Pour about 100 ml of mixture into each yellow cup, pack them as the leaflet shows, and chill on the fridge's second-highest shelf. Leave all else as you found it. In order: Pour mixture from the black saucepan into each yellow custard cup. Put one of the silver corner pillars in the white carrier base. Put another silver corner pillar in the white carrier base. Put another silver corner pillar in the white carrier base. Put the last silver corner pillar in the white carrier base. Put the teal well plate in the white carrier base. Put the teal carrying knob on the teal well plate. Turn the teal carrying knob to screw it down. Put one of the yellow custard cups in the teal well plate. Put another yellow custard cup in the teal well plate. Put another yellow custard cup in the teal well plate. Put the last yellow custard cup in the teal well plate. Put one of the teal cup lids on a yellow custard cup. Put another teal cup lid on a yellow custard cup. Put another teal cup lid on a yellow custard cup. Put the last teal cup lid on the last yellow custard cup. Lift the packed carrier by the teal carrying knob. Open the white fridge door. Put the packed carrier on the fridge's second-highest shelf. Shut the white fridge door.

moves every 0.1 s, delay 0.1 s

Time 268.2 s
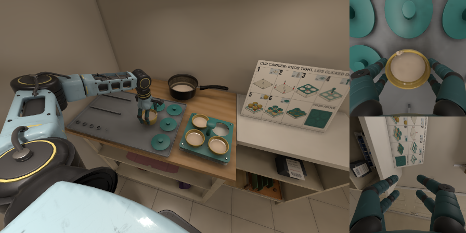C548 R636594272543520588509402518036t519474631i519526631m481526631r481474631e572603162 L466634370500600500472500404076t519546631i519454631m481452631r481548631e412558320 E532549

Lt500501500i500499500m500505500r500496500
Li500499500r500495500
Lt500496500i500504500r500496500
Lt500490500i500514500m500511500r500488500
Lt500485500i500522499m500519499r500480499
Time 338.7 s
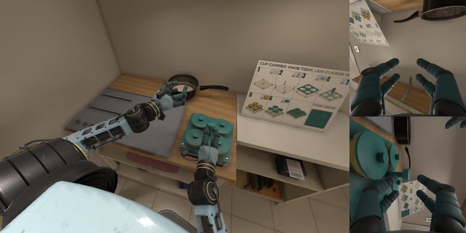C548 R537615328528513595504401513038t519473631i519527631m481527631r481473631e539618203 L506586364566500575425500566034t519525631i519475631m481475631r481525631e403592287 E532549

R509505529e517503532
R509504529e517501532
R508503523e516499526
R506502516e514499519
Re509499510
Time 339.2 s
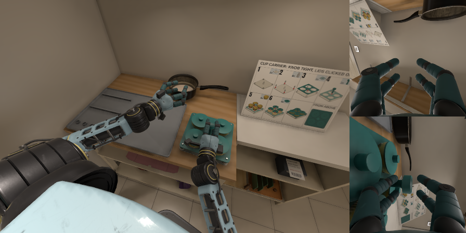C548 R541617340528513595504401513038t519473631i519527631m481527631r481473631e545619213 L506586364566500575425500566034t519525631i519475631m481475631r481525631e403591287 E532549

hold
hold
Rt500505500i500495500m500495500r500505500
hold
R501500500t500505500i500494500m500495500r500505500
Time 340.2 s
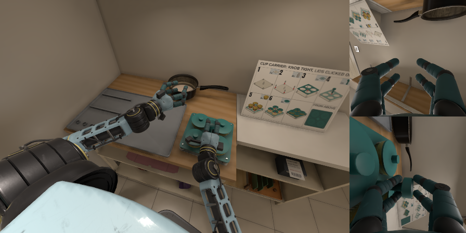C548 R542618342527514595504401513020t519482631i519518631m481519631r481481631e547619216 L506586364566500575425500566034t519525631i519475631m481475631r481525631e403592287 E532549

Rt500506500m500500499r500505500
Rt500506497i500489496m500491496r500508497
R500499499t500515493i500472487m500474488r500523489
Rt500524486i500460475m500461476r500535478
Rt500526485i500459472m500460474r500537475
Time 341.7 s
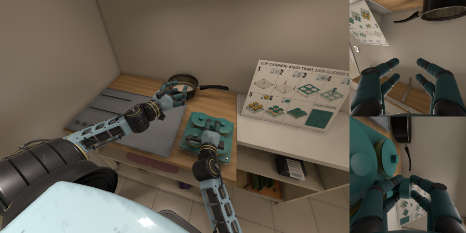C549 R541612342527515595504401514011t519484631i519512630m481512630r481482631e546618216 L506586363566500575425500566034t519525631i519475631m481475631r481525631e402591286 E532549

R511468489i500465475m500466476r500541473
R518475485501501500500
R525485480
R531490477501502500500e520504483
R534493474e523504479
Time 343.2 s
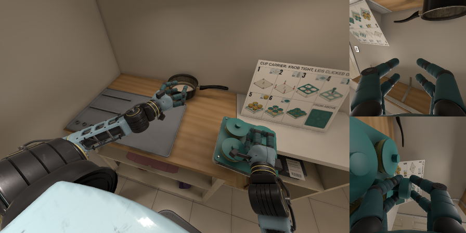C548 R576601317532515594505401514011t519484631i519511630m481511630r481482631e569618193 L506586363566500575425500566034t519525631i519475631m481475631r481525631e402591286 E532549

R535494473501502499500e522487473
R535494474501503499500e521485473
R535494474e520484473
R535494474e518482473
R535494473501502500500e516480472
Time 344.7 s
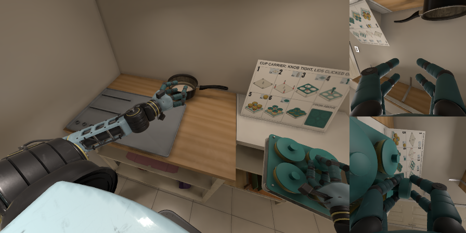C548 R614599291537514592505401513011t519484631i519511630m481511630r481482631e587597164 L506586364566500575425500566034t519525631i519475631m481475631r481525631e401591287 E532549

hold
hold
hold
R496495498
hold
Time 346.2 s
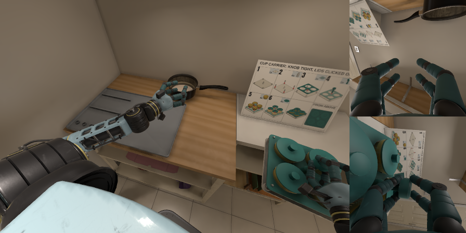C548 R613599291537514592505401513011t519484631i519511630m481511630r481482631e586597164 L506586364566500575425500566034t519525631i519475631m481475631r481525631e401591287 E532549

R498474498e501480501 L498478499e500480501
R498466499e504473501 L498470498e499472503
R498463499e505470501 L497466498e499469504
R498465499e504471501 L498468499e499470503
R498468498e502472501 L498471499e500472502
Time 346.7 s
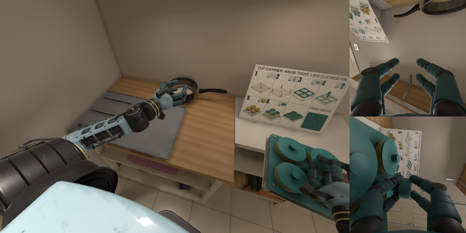C548 R613598291537514592505401513011t519484631i519511630m481511630r481482631e587597164 L506585363566500575425500566034t519525631i519475631m481475631r481525631e401591287 E532549

R497470498e501473501 L498473499e500473501
R497473498e499475500 L497476498e501476498
R497479498e497480501 L497483498e502482496
Re496490501
L498497499
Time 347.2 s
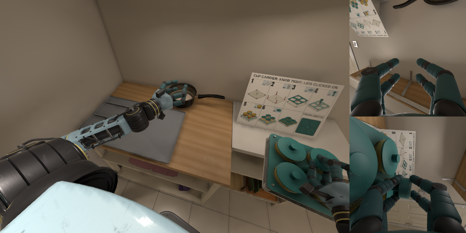C548 R613598291537514592505401513011t519484631i519511630m481511630r481482631e587597164 L506585363566500575425500566034t519525631i519475631m481475631r481525631e401591287 E532549

hold
hold
hold
hold
hold
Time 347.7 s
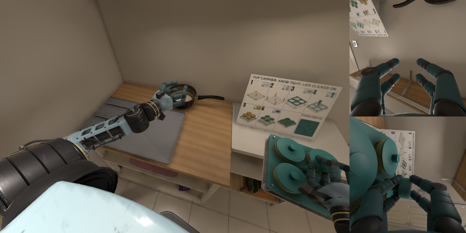C548 R613599291537514592505401513011t519484631i519511630m481511630r481482631e586598164 L506586364566500575425500566034t519525631i519475631m481475631r481525631e401592287 E532549

E499499
R498496499 E484492
E455479
E422465
E399455
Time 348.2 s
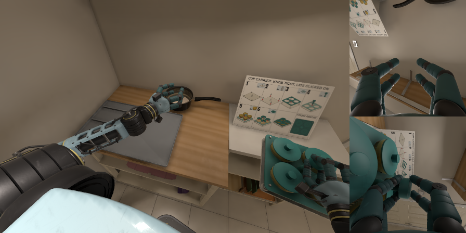C546 R607600301529514595504401514011t519484631i519511630m481511630r481482631e591599172 L494587363559500581419500559034t519525631i519475631m481475631r481525631e397592277 E526546

E396453
R499495497501500500500 E414461
hold
hold
R498496498
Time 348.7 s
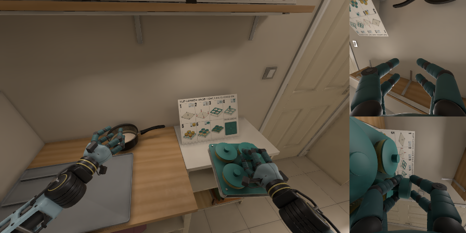C535 R568604336486514598498401514011t519484631i519511630m481511630r481482631e608603213 L438591345519500598402500519034t519525631i519475631m481475631r481525631e387596226 E501535

hold
hold
hold
hold
hold
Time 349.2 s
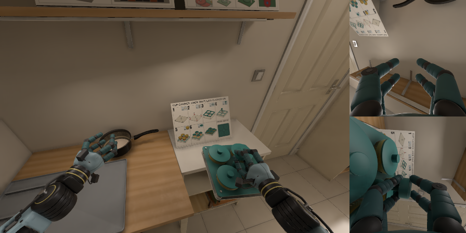C534 R565604338484514598498401514011t519484631i519511630m481511630r481482631e608603215 L436591344517500599401500517034t519525631i519475631m481475631r481525631e387597224 E500534

B499500500
B491500500
B479500500
B466500500
B454500500
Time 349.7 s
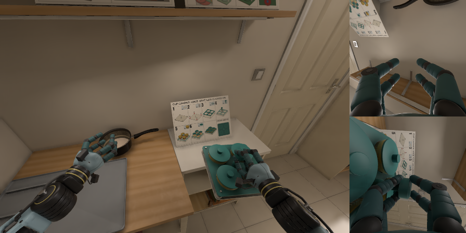C535 R565605337484514598498401514011t519484631i519511630m481511630r481482631e608603210 L436591342517501599401500517034t519525631i519475631m481475631r481525631e387596218 E500534

B444500500
B437500501
B434500501
B433500500
B435500500
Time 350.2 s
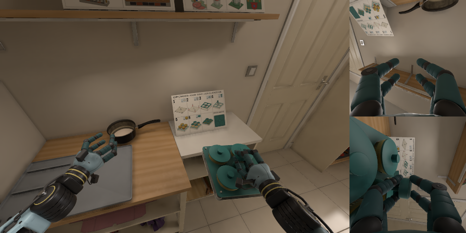C534 R565604338484514598498401513011t519484631i519511630m481511630r481482631e608603212 L436591343517500599401500517034t519525631i519475631m481475631r481525631e387597220 E500534

B440500500
B448500501
B458500500
B469500500
B483500500
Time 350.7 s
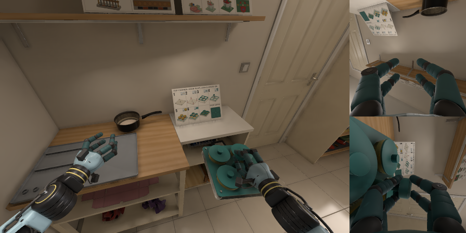C534 R565604338484514598498401513011t519484631i519511630m481511630r481482631e608603217 L436591344517500599401500517034t519525631i519475631m481475631r481525631e387597226 E500534

B495500499
B500500493
B501500485
B500500476
B500500468
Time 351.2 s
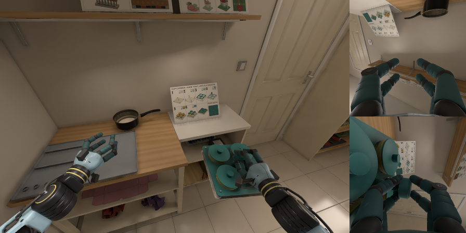C534 R566605338484514598498401514011t519484631i519511630m481511629r481482631e608603213 L436591344517501599401500517034t519525631i519475631m481475631r481525631e387597224 E500534

B500500460
B500500453
B500500446
B500500440
B500500434
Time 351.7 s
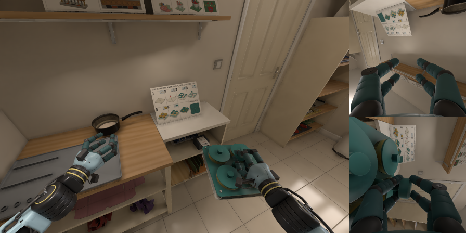C534 R565604338484514598498401514011t519484631i519511630m481511629r481482631e608603213 L436591344517500599401500517034t519525631i519475631m481475631r481525631e387597226 E500534

B500500428
B500500423
B500500420
B500500417
B500500414
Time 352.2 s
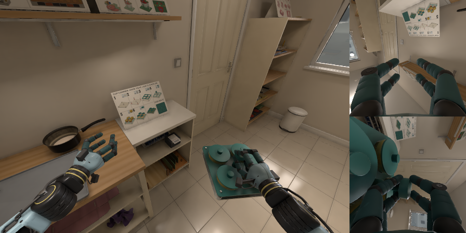C534 R565604338484514598498401514011t519484631i519511630m481511629r481482631e608603212 L436591344517500599401500517034t519525631i519475631m481475631r481525631e387597227 E500534

B500500413
B500500412
B500500412
B500500413
B500500415
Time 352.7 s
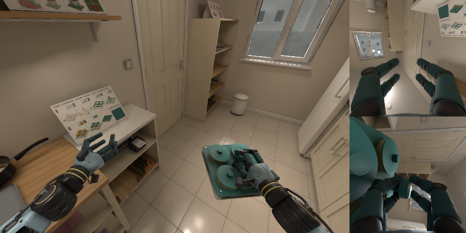C534 R565604338484514598498401514011t519484631i519511630m481511629r481482631e608603212 L436591344517500599401500517034t519525631i519475631m481475631r481525631e387597227 E500534

B500500417
B500500420
B500500424
B500500429
B500500435
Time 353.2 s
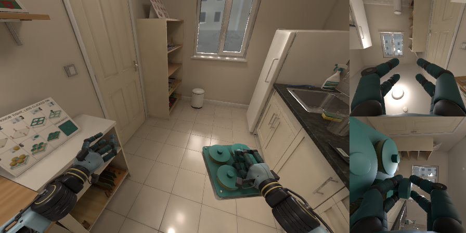C534 R565604338484514598498401514011t519484631i519511630m481511629r481482631e608603212 L436591344517500599401500517034t519525631i519475631m481475631r481525631e387597226 E500534

B500500441
B500500447
B500500454
B500500461
B500500469
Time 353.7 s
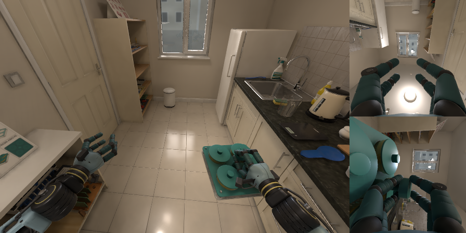C534 R565604338484514598498401514011t519484631i519511630m481511629r481482631e608603214 L436591344517500599401500517034t519525631i519475631m481475631r481525631e387597225 E500534

B500500477
B500500486
hold
B501500499
B502500500
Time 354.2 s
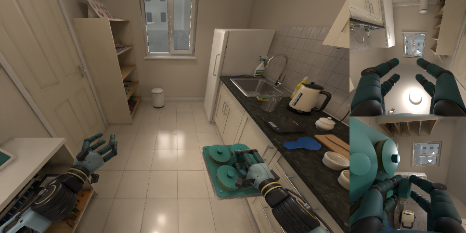C534 R565604338484514598498401514011t519484631i519511630m481511629r481482631e608603215 L436591344517500599401500517034t519525631i519475631m481475631r481525631e387597224 E500534

B503500500
B505500500
B506500500
B507500500
B508500500
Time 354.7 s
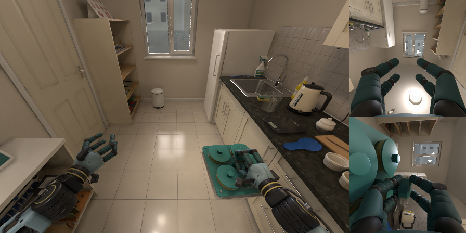C534 R565604338484514598498401514011t519484631i519511630m481511629r481482631e608603215 L436591344517500599401500517034t519525631i519475631m481475631r481525631e387597224 E500534

B509500500
B510500500
B511500501
B511500500
B511500500
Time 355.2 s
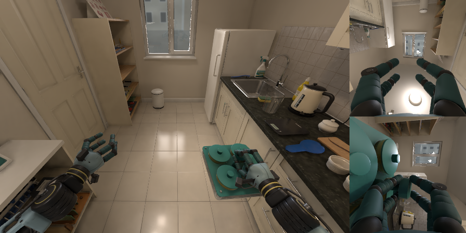C534 R565604338484514598498401514011t519484631i519511630m481511629r481482631e608603216 L436591344517500599401500517034t519525631i519475631m481475631r481525631e387597224 E500534

B511500500
B511500500
B510500500
B510500500
B509500500
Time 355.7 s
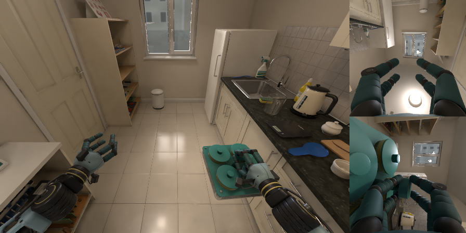C534 R565604338484514598498401514011t519484631i519511630m481511629r481482631e608603215 L436591344517500599401500517034t519525631i519475631m481475631r481525631e387597224 E500534

B509500500
B508500500
B507500500
B505500500
B504500500
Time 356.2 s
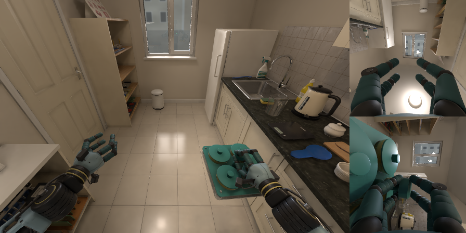C534 R565604338484514598498401514011t519484631i519511630m481511629r481482631e608603215 L436591343517501599401500517034t519525631i519475631m481475631r481525631e387597223 E500534

hold
hold
hold
B501500500
hold
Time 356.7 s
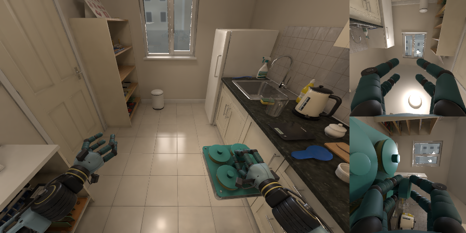C534 R565604338484514598498401514011t519484631i519511630m481511629r481482631e608603215 L436591344517500599401500517034t519525631i519475631m481475631r481525631e387597224 E500534

hold
B501500500
B502500500
B503500500
B503500500
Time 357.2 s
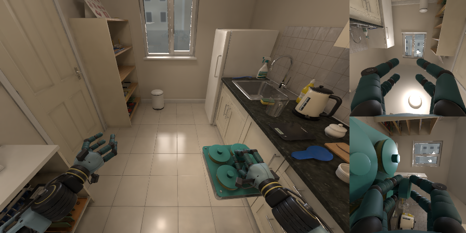C534 R565604338484514598498401514011t519484631i519511630m481511629r481482631e608603215 L436591344517500599401500517034t519525631i519475631m481475631r481525631e387597224 E500534

B503500500
B504500500
B504500500
B504500500
B504500500
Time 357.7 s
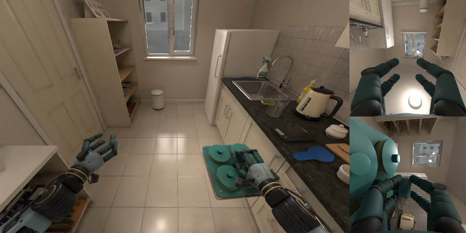C534 R565604338484514598498401514011t519484631i519511630m481511629r481482631e608603215 L436591344517500599401500517034t519525631i519475631m481475631r481525631e387597224 E500534

B505500500
B505500500
B505500500
B505500500
B505500500
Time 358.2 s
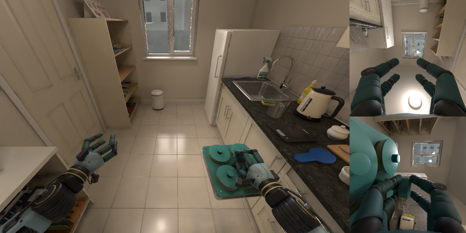C534 R565604338484514598498401514011t519484631i519511630m481511629r481482631e608603215 L436591344517500599401500517034t519525631i519475631m481475631r481525631e387597224 E500534

B505500500
B506500500
B506500500
B506500500
B506500500
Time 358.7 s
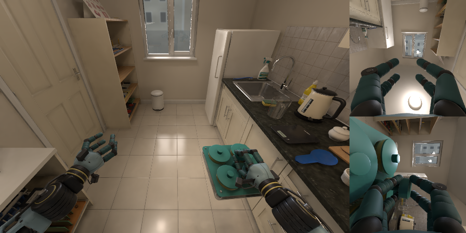C534 R565604338484514598498401514011t519484631i519511630m481511629r481482631e608603215 L436591344517500599401500517034t519525631i519475631m481475631r481525631e387597224 E500534

B506500500
B505500500
B505500501
B506500501
B506500500
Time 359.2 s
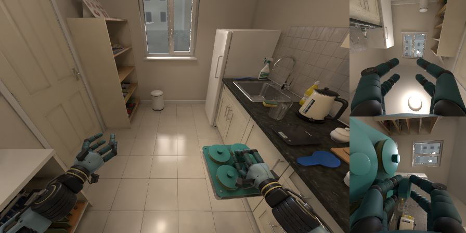C534 R565604338484514598498401514011t519484631i519511630m481511629r481482631e608603215 L436591344517500599401500517034t519525631i519475631m481475631r481525631e387597224 E500534

B505500499
B505500500
B505500500
B505500500
B505500500
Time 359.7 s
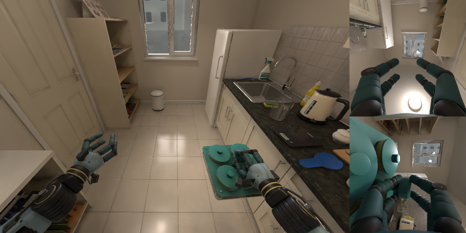C534 R565604338484514598498401514011t519484631i519511630m481511629r481482631e608603215 L436591344517500599401500517034t519525631i519475631m481475631r481525631e387597224 E500534

B505500500
B504500500
B504500500
B504500500
B503500500
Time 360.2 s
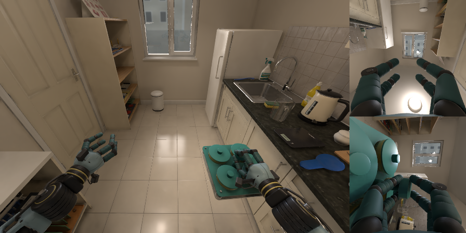C534 R565604338484514598498401514011t519484631i519511630m481511629r481482631e608603215 L436591344517500599401500517034t519525631i519475631m481475631r481525631e387597224 E500534

B502500500
B502500500
B503500500
hold
B502500500
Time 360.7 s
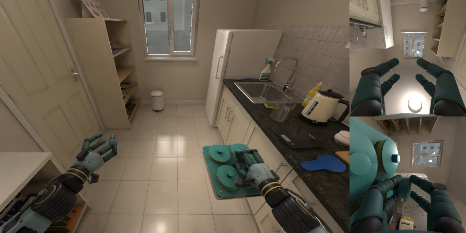C534 R565604338484514598498401514011t519484631i519511630m481511629r481482631e608603215 L436591344517500599401500517034t519525631i519475631m481475631r481525631e387597224 E500534

hold
hold
hold
B502500500
B506500500
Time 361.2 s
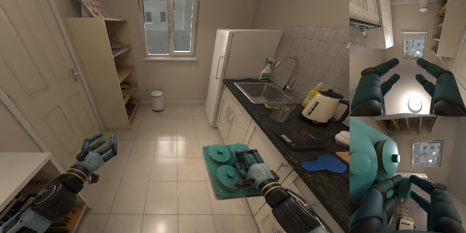C534 R565604338484514598498401514011t519484631i519511630m481511629r481482631e608603215 L436591343517500599401500517034t519525631i519475631m481475631r481525631e387597223 E500534

B510500500
B515500500
B520500500
B525500500
B529500501
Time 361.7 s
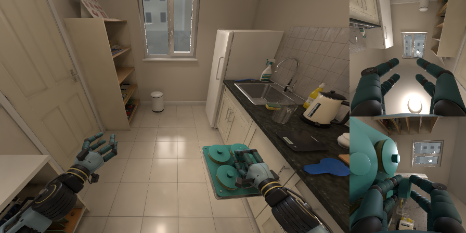C534 R565604338484514598498401514011t519484631i519511630m481511629r481482631e608603217 L436591344517500599401500517034t519525631i519475631m481475631r481525631e387597226 E500534

B533500501
B537500500
B541500500
B545500500
B549500500
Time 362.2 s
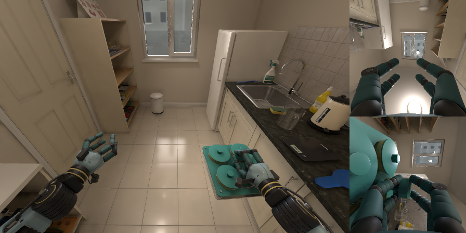C534 R565604338484514598498401514011t519484631i519511630m481511629r481482631e608603218 L436591344517500599401500517034t519525631i519475631m481475631r481525631e387597227 E500534

B552500500
B555500500
B558500500
B561500501
B563500501
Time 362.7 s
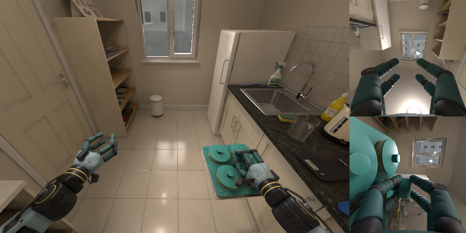C534 R565604338484514598498401514011t519484631i519511630m481511629r481482631e608603219 L436591344517500599401500517034t519525631i519475631m481475631r481525631e387597227 E500534

B565500500
B567500500
B568500500
B569500501
B570500500
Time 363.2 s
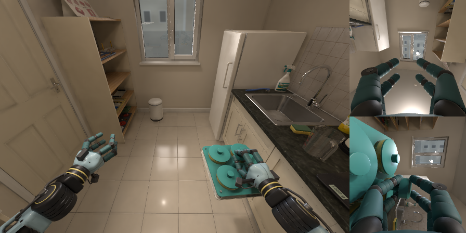C534 R565604338484514598498401514011t519484631i519511630m481511629r481482631e608603215 L436591344517500599401500517034t519525631i519475631m481475631r481525631e387597224 E500534

B571500500
B572500500
B572500501
B571500501
B570500500
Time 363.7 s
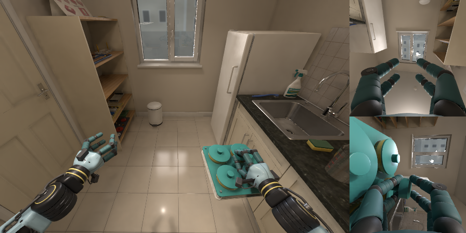C534 R565604338484514598498401514011t519484631i519511630m481511629r481482631e608603219 L436591344517501599401500517034t519525631i519475631m481475631r481525631e387597227 E500534

B569500500
B568500500
B566500501
B564500500
B562500500
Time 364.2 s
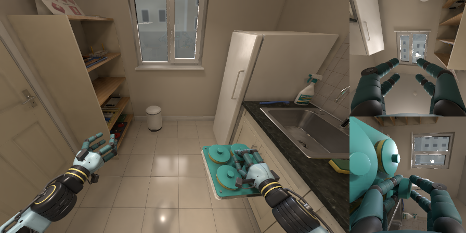C534 R565604338484514598498401514011t519484631i519511630m481511629r481482631e608603218 L436591343517501599401500517034t519525631i519475631m481475631r481525631e387597226 E500534

B560500500
B557500501
B554500501
B551500500
B547500500
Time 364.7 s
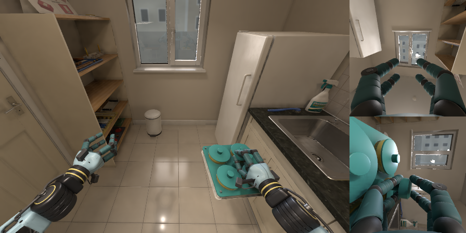C534 R565604337484514598498401514011t519484631i519511630m481511629r481482631e608603217 L436591343517501599401500517034t519525631i519475631m481475631r481525631e387597226 E500534

B543500500
B540500500
B536500500
B532500500
B527500500
